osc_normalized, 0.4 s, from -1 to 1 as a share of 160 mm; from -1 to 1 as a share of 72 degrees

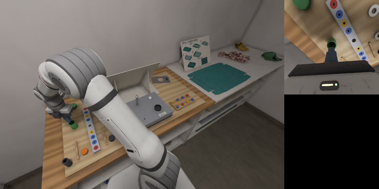R 533 301 97, 1 1 -100, -50 -87 -1, 0. Base. Camera -4 110 660, 64 -35 -69, -48 -88 0

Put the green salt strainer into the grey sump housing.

[0.004, -0.005, -0.026, 0.000, 0.000, 0.000, 0.96, 0.000, 0.000, 0.000]
